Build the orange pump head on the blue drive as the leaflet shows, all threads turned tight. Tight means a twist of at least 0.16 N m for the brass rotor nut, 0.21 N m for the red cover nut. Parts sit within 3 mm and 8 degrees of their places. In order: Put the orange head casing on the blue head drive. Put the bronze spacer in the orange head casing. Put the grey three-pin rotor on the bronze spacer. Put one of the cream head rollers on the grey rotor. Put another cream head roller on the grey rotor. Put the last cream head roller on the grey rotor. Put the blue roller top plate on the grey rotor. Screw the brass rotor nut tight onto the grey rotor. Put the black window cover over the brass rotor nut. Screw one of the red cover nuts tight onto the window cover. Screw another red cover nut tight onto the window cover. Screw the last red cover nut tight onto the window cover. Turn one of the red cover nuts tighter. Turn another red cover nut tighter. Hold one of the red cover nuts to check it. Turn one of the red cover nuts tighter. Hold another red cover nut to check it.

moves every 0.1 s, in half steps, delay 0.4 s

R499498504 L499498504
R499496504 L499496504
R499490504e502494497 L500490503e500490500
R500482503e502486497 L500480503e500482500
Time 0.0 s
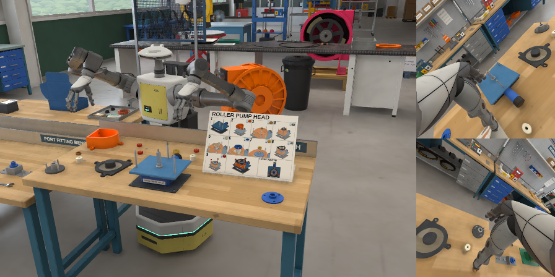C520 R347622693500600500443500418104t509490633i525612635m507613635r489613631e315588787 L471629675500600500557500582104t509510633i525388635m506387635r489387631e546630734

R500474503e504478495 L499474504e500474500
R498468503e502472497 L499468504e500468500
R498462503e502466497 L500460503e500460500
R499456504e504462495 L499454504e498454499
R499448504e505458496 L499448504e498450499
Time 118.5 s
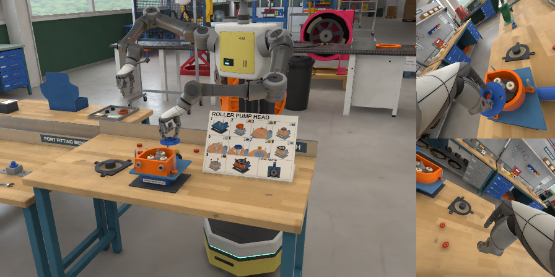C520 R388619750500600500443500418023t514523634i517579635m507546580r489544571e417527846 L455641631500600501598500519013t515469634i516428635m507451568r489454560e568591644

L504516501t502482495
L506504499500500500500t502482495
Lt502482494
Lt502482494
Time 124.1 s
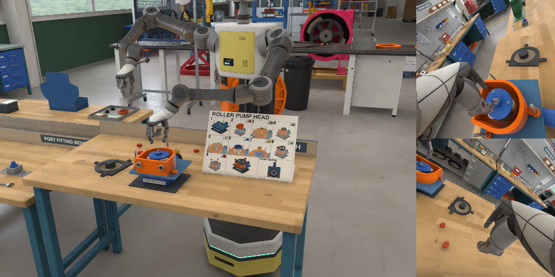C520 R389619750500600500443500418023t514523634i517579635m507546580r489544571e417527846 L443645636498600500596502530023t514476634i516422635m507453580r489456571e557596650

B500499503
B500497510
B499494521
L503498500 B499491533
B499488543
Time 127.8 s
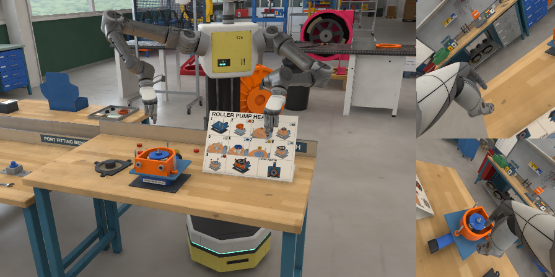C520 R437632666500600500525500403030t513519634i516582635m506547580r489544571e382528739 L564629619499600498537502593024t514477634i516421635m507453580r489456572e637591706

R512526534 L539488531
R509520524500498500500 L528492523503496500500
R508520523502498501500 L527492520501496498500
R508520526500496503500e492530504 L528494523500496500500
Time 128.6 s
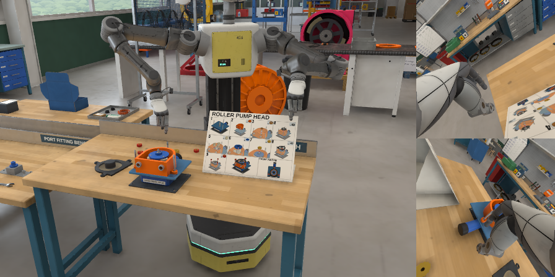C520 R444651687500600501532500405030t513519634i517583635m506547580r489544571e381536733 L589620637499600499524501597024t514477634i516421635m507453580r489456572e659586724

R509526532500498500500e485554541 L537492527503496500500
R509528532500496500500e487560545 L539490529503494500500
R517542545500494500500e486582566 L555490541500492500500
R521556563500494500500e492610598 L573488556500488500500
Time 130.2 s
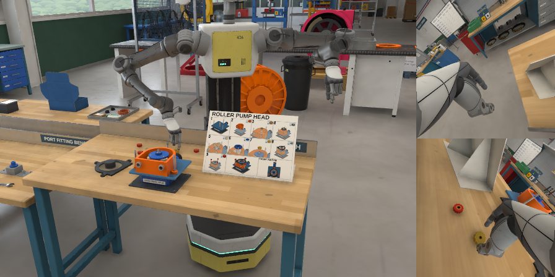C520 R455685717500600500543500410030t513519634i517583635m506547580r489544571e381589780 L642613677500600499495501600024t514477634i516421635m507453580r489456572e684556781

L539518531502492501500
L524518518
L512512511500498500500
hold
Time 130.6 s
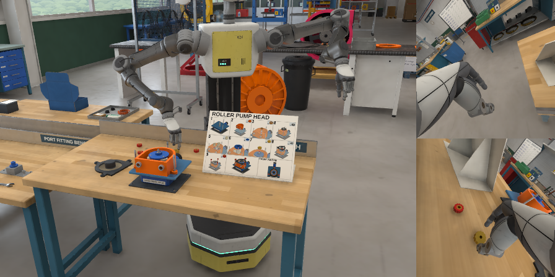C520 R455685717500600500543500410030t513519634i517583635m506547580r489544571e381589780 L660615690500600499486501599024t514477634i516421635m507453580r489456572e680532795

hold
hold
hold
hold
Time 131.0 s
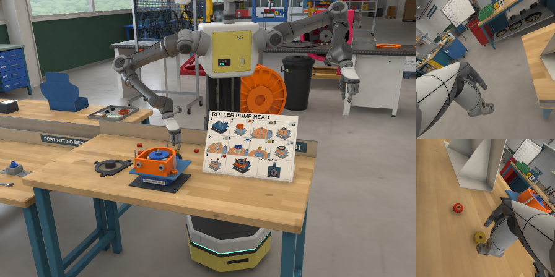C520 R455685717500600500543500410030t513519634i517583635m506547580r489544571e381589780 L666618694499600500482500598024t514477634i516421635m507453580r489456572e678525796

R497500500 L497500500
R496498499 L494500501
R497498500 L496498502
hold
hold
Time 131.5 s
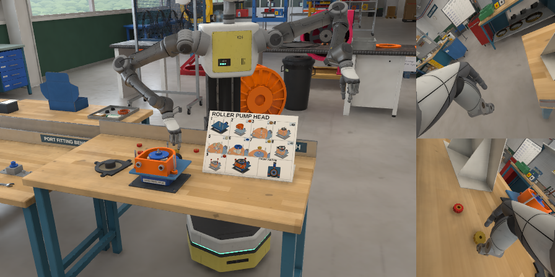C520 R455685717500600500543500410030t513519634i517583635m506547580r489544571e381589780 L666619694500600500482500598024t514477634i516421635m507453580r489456572e678525796

hold
R499514502
R499528502501500498500
R499530502e508522506
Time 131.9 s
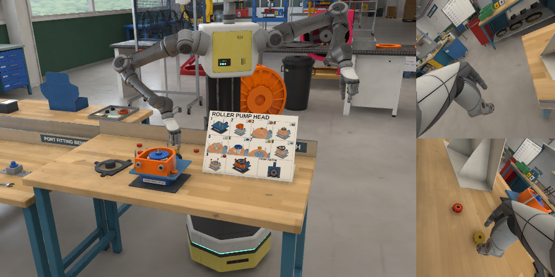C520 R454685716500600500543500410030t513519634i517583635m506547580r489544571e381589780 L665619694500600500482500598024t514477634i516421635m507453580r489456572e678526796

R499524502e509520512
R498512503
hold
hold
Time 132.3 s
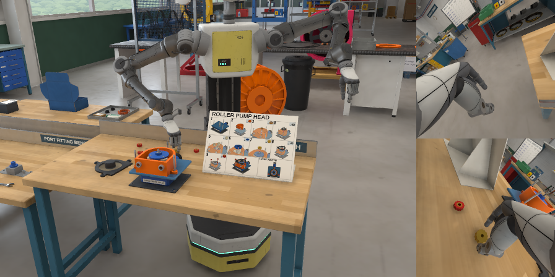C520 R454689716500600500543500410030t513519634i517583635m506547580r489544571e382591780 L666619694499600500482500598024t514477634i516421635m507453580r489456572e678526796

Rt501502500i500499500
Rt501506500i500496500
Rt502509500i500492500
Rt502510500i500490500
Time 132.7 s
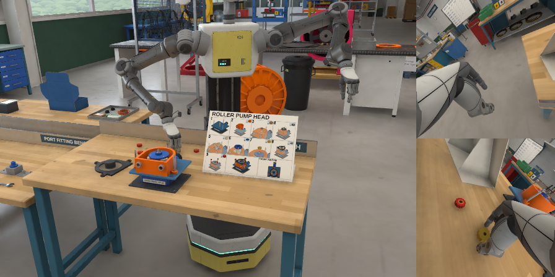C520 R454691717500600500543500410030t513519634i517583635m506547580r489544571e383593781 L665619694500600500482500598024t514477634i516421635m507453580r489456572e678526796

Rt500499500i500498500
Rt500502499i500497499m500500499r500500499
Rt500507498i501493498m500500497r500500497
Rt501513498i501488498m500500496r500500497
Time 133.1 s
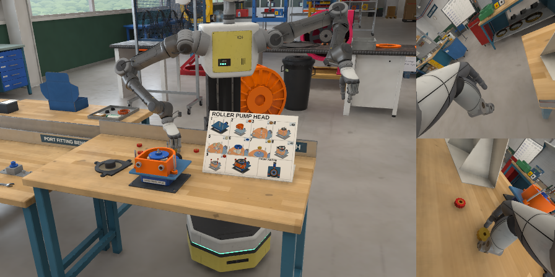C520 R454691717500600500543500410020t515526634i517577635m507547580r489544571e383593781 L665619694499600500482500598024t514477634i516421635m507453580r489456572e678526796

Rt501511498r500500497
Rt500511498m500500497r500500497
Rt500511497i501489497m500500497r500500497
Rt500512497m500500497r500500497
Rt500512497m500500497r500501497
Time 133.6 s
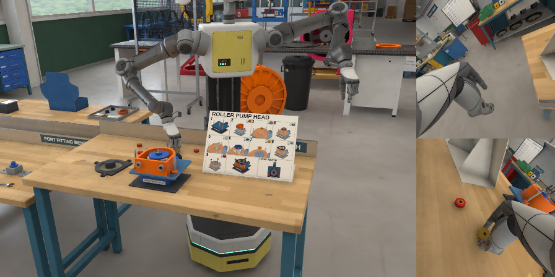C520 R454691717500600500543500410015t515528634i517573635m507547576r489544569e383593781 L665619694499600500482500598024t514477634i516421635m507453580r489456572e678526796

Rt500512497m500500497r500501497
Rt500512498m500500497r500501497
R499498502t500512498m500501497r500501498
R499484502t500512497r500501498
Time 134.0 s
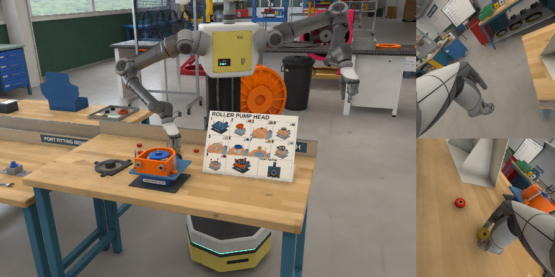C520 R454691717500600500543500410015t515528634i516573635m507547573r489544565e383593781 L665619694499600500482500598024t514477634i516421635m507453580r489456572e678526796

R499466502t500512497m500501498r500502499
R500448497500502500500t500512497m500501499e491474506
R499434492500504500500t500511497e492474514
R497420478500506500500t500511497e488466499
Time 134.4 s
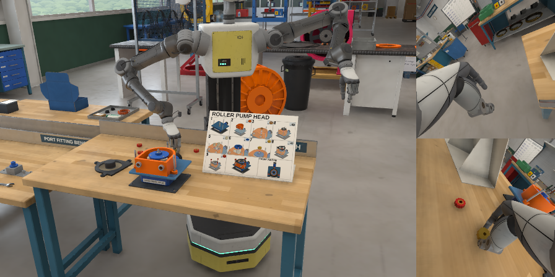C520 R454691717500600501543500410015t515528634i516573635m507547569r489545561e383593781 L665619694499600500482500598024t514477634i516421635m507453580r489456572e678526796

R495414464499508502500t500511497e483458472
R493416450500508500500t500511497e479454457
R492424437500506500500t500511497
R489432427500506500500t500511497
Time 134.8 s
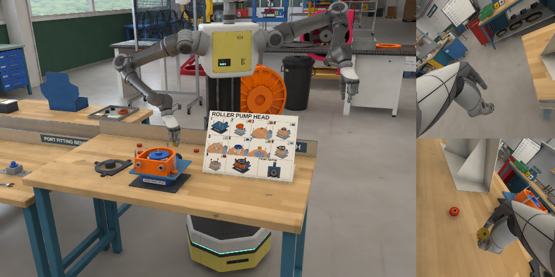C520 R454678715500600501541501409016t515528634i516573635m507548568r489547560e381588782 L665619694500600500482500598024t514477634i516421635m507453580r489456572e678526796

R488438422498506499500t500511497
R489448417498508499500t500511497
R489454414500508500500t500511498e500478430
R488460409499506502500t500511498e501480428
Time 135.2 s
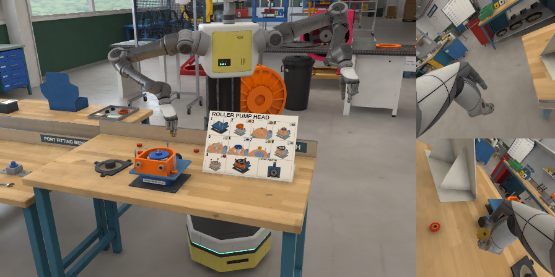C520 R453661702500600501536501407016t515528634i516573635m507549568r489547560e377578774 L665619694499600500482500598024t514477634i516421635m507453580r489456572e678526796

R488466406497506500500t500512498
R486470405498508499500t500512497
R486476405498508499500t500512497
R487482403498508499500t499512497
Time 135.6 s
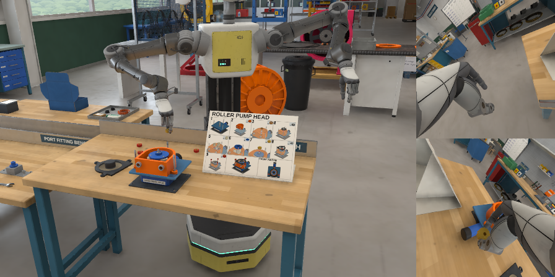C520 R450650683500600501531501405016t515528634i516573635m507549568r489547560e375571758 L665618694500600500482500598024t514477634i516421635m507453580r489456572e678526796

R487488403499508502500t499511497e522542444
R488494406499506502500t499511497e525548446
R490502413497506500500t499511497
R491514428497506500500t499512497
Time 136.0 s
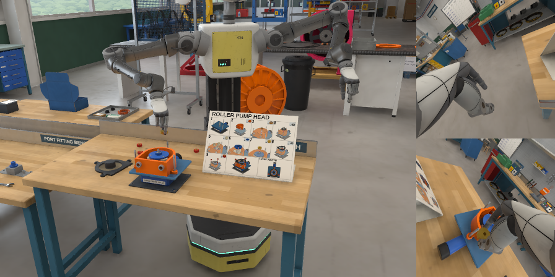C520 R447644662501600501525501403016t515529634i516573635m507549568r489547560e377572745 L665619694500600500482500598024t514477634i516421635m507453580r489456572e678526796

R491522448497504500500t499512497
R495526474t499512497
R498524493497502500500t499512497
R499512502t499512497
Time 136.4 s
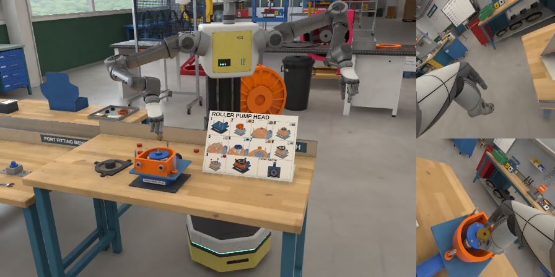C520 R444644641500600501520501402016t515528634i516573635m507549568r489547560e382581733 L665619694500600500482500598024t514477634i516421635m507453580r489456572e678526796

Rt499512497
R500498503500500500500t499512497
Rt499512497
Rt499512497
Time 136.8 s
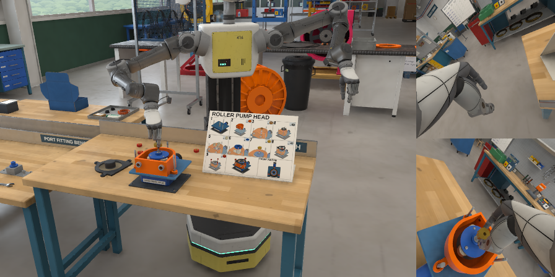C520 R444649635500600500519500402016t515528634i516573635m507549568r489547560e386586728 L665619694500600500482500598024t514477634i516421635m507453580r489456572e678525796

Rt499512497
Rt499512497
Rt498512497
Rt498512497
Rt498512497
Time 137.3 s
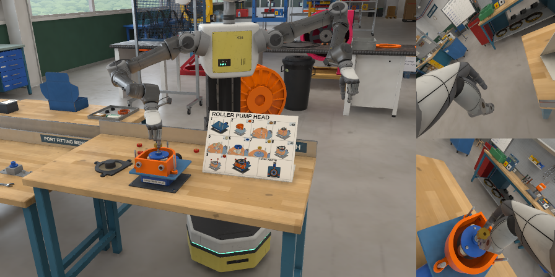C520 R444650635500600500519500402016t515528634i516573635m507549568r489547560e386587728 L665619694500600500482500598024t514477634i516421635m507453580r489456572e678525796

Rt498512497
Rt498512497
Rt498512497
Rt498512497
Rt498512497
R498502503t498512497
R498508503t498512497
R500512503t498512497
R500512503t498512497
R500510503t498512497
R500508503t498512497
R499506502t497512497
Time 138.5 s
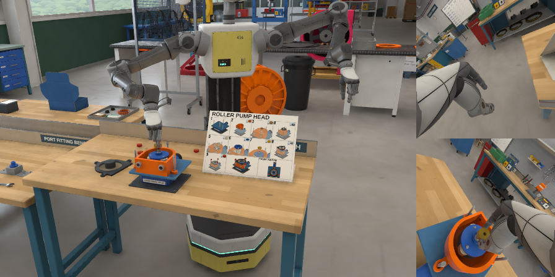C520 R443651635500600500519500402016t515528634i516573635m507549568r489547560e386587729 L665619694500600500482500598024t514477634i516421635m507453580r489456572e678525796

Rt497512497
R500500503t497512497
Rt497511497
Rt497511497
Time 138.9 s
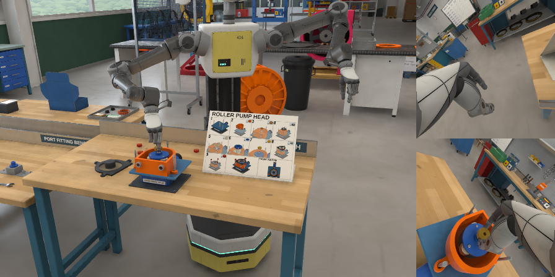C520 R444653635500600500519500402016t515528634i516573635m507549568r489547560e386589729 L665619694500600500482500598024t514477634i516421635m507453580r489456572e678525796

Rt497511497
Rt497511497
Rt497511497
Rt498506499i501494499
Rt500500501i500499500
Rt500499500i500501500
hold
Rt500499500i500501500
Rt500499500i500501500
Rt500498500i500502500
Ri500501500
Ri500501500m500499504r500498503
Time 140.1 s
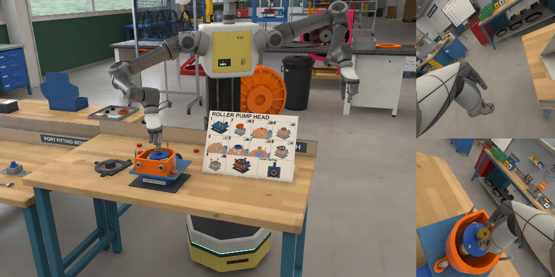C520 R444654635500600500519500402019t515527634i516575635m507549568r489547560e387589729 L665619694500600500482500598024t514477634i516421635m507453580r489456572e678525796

Rt500499500i500501500m500498507r500499505
R486494512t500499500m500498508r500499506
R463488530i500501500m500500507r500499506
R456488542t500499500m500501505r500498505
R469492545e481474536
R497496545i502491499m500500501e489488524
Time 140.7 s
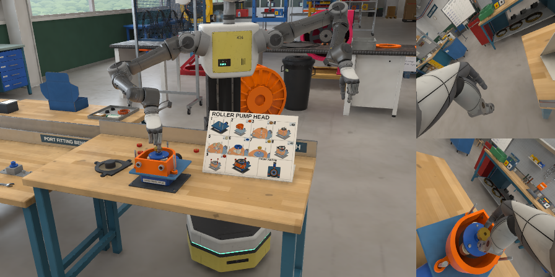C520 R443654636500600500519500402021t514525634i516577635m507547573r489546564e387589729 L665619694500600500482500598024t514477634i516421635m507453580r489456572e678525796

R523500542i502491499e498504513
R545500526502500501500i501495500
R560500503i501498500
R551498478i500501500m500500501r500500501
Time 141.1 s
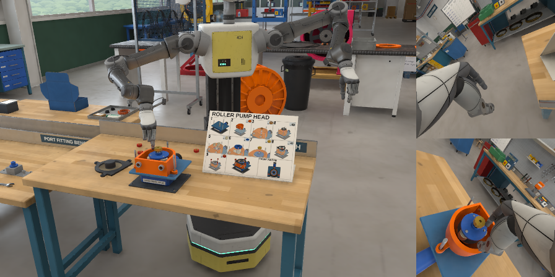C520 R436652643500600500518500402024t514524634i515581635m507547579r489544570e382582736 L665618694500600500482500598024t514477634i516421635m507453580r489456572e678525796

R525498463i499503500
R492498464
R466498475
R450498490
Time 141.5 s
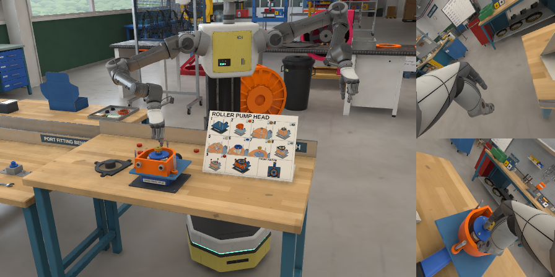C520 R446652646500600500518500402021t514524634i517575635m507547579r489544570e383586736 L666619694499600500482500598024t514477634i516421635m507453580r489456572e678526796

R444502505i499499500
R453506520i499496500e485484526
R471506533i500494500e486486529
R495506541i500492500e489490524
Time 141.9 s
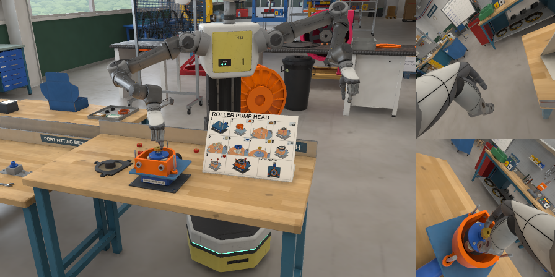C520 R444652639500600500519500402024t514524634i517581635m507547580r489544571e385587731 L666619694499600500482500598024t514477634i516421635m507453580r489456572e678525796

R522502541i501493500e496502515
R544500528
R562498504
R552498481i500502500
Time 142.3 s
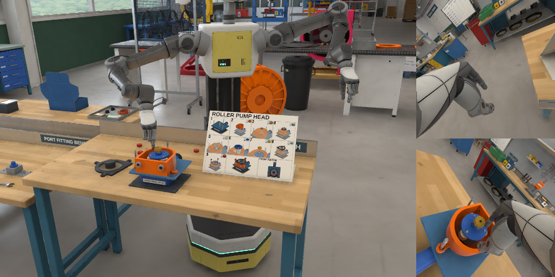C520 R436652643500600500518500402024t514523634i515580635m507547580r489544571e382583736 L665619694500600500482500598024t514477634i516421635m507453580r489456572e678525796

R525498463i500503500
R491498461
R465498474
R450498490
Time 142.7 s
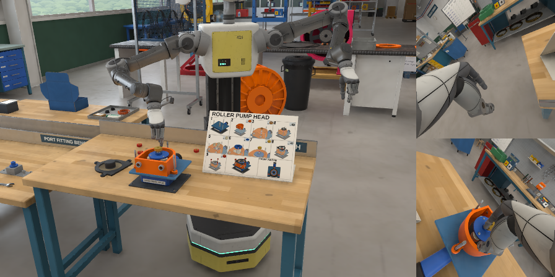C520 R447652646500600500518500402021t514523634i516575635m507547580r489544571e383586736 L665619694500600500482500598024t514477634i516421635m507453580r489456572e678526796

R445500507
R453506523e484484528
R469508535i499494499e486486529
R492506541i500491499e489490524
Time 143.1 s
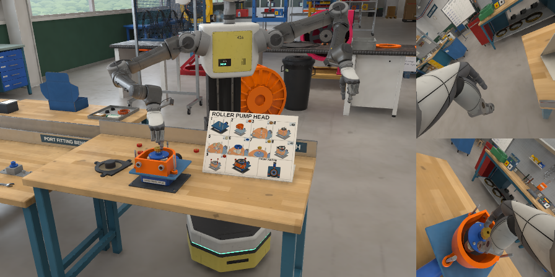C520 R444652639500600500519500402024t514524634i517582636m507547580r489544571e385588731 L666619694499600500482500598024t514477634i516421635m507453580r489456572e678525796

R520502540i501492499
R545500526i501497500
R561498505i500501500
R550498483i500503500
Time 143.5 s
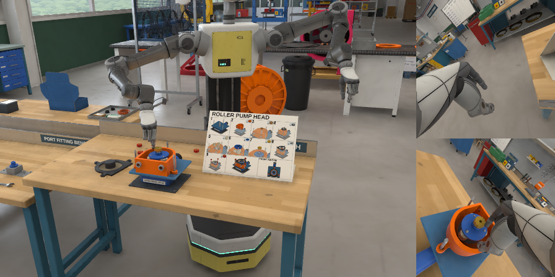C520 R436652643500600500518500402024t514524634i515580635m507547580r489544571e382583736 L665618694500600500482500598024t514477634i516421635m507453580r489456572e678525796

R525498463
R493498462
R466498475
R462498487
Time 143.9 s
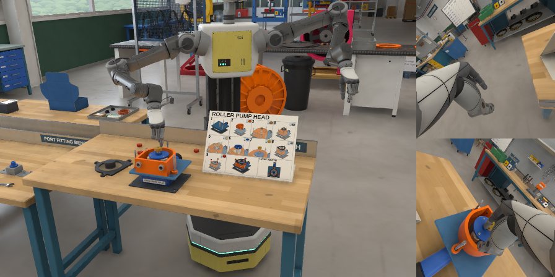C520 R446653646500600500518500402022t514523634i516576635m507547580r489544571e383586736 L665619694500600500482500598024t514477634i516421635m507453580r489456572e678526796

R474502498i499498500
hold
Ri499496501
R495506504
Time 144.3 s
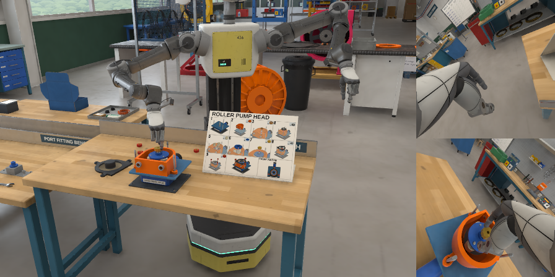C520 R445652639500600500519500402024t514524634i517581635m507547580r489544571e385588731 L666619694499600500482500598024t514477634i516421635m507453580r489456572e678525796

Ri499496500
Ri499496500
R484508508e498504509
R465508514e491494518
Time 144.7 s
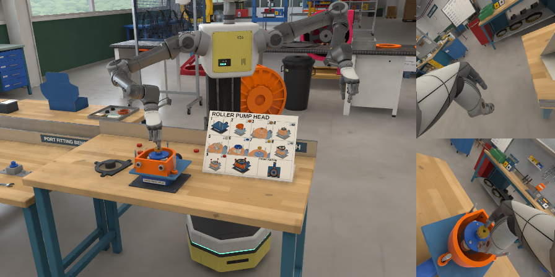C520 R443651638500600499519499402024t514524634i516580636m507547580r489544571e385587731 L666619694499600500482500598024t514477634i516421635m507453580r489456572e678526796

R459508525i500495499
R468508536i501493499
R493508542
R522502541i501495499
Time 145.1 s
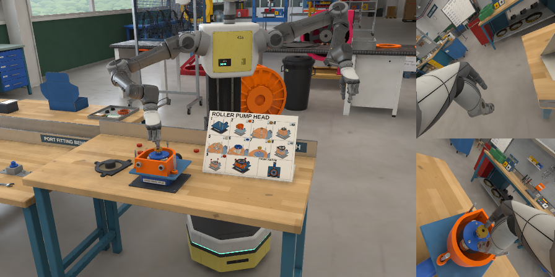C520 R441651639500600499519499402024t514524634i515581636m507547580r489544571e385586732 L666619694499600500482500598024t514477634i516421635m507453580r489456572e678526796

R545498526i500500499
R559498504i500503500
R549498481
R522498464
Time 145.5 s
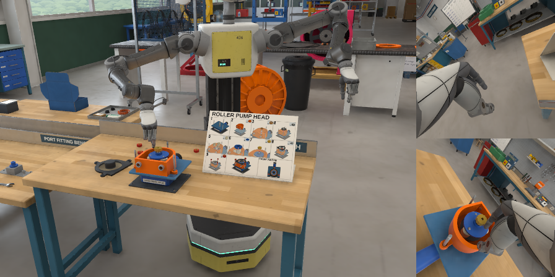C520 R437653646500600500518500402021t514523634i516575635m507547580r489544571e381582738 L665618694500600500482500598024t514477634i516421635m507453580r489456572e678525796

R491498461i500501500e514514478
R467500473e504504495
R450500490
R444500505i498499500
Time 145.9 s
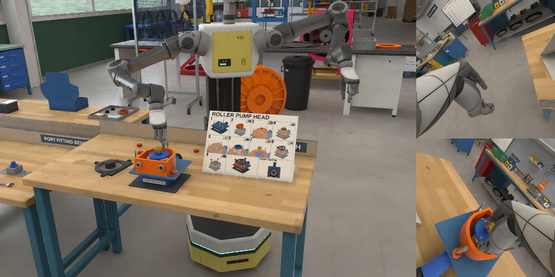C520 R448652644500600500518500402022t514524634i516577635m507547580r489544571e384588734 L666619694499600500482500598024t514477634i516421635m507453580r489456572e678526796

R451506523
R467508535i499494500
R493506540i500492499
R523502539i501492499
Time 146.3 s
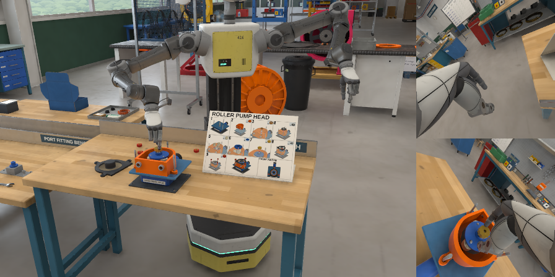C520 R442652639500600500519500402025t514524634i517582635m507547580r489544571e385588732 L666619694499600500482500598024t514477634i516421635m507453580r489456572e678525796

R545498526i501498500
R561498505
R550498483i500502500
R525500463i500502500
